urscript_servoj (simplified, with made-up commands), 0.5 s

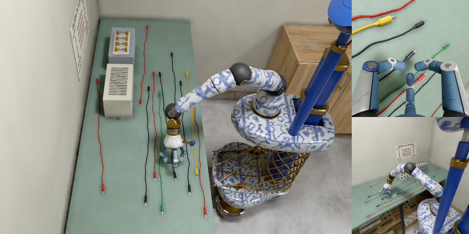R joints -39 50 -18 82 58 56 -50, 520 382 52, -10 52 -85, 77 58 26, 21, tips 0 -20 133, 15 10 132, -16 9 132. Torso joints 488. Base. Camera 564 1251 1397, -2 -65 -76, -100 -5 7
servoj([-0.6734, 0.8641, -0.3101, 1.4325, 1.0046, 0.9703, -0.8646])
rq_move(217)
set_thumb([0.000, -0.020, 0.133])
set_index([0.015, 0.010, 0.132])
set_middle([-0.016, 0.009, 0.132])
set_torso([0.488])
set_base([0.000, 0.000, 0.0000])

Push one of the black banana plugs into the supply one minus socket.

servoj([-0.6708, 0.9053, -0.2923, 1.4048, 1.0103, 0.9614, -0.8768])
rq_move(226)
set_thumb([0.000, -0.016, 0.132])
set_index([0.014, 0.008, 0.132])
set_middle([-0.015, 0.009, 0.133])
